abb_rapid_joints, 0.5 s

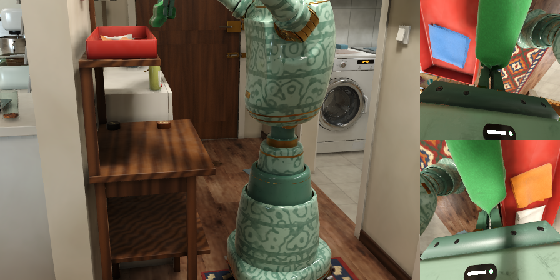R joints 132 15 -96 82 158 -119 16, 466 -45 1267, 12 -1 -99, 99 1 12, 4. L joints 133 32 -97 92 157 -121 12, 464 147 1269, 13 0 -99, -99 1 -13, 5. Torso joints 354. Base. Camera 609 1613 1324, -18 -93 -31, -98 19 0
T_ROB_R: MoveAbsJ [131.9,15.0,-95.6,81.7,157.6,-119.1,16.4], vmax, fine, tool0;
T_ROB_R: g_MoveTo 4.4;
T_ROB_L: MoveAbsJ [133.4,32.0,-97.0,92.5,157.2,-120.9,11.7], vmax, fine, tool0;
T_ROB_L: g_MoveTo 5.2;
Set_torso [353.7];
Set_base [0.0,0.0,0.0];

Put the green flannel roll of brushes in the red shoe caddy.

T_ROB_R: MoveAbsJ [128.7,10.5,-95.9,68.6,157.0,-122.9,10.3], vmax, fine, tool0;
T_ROB_R: g_MoveTo 4.2;
T_ROB_L: MoveAbsJ [130.1,27.1,-97.3,80.2,156.3,-123.6,6.5], vmax, fine, tool0;
T_ROB_L: g_MoveTo 4.8;
Set_base [-0.1,0.0,0.0];
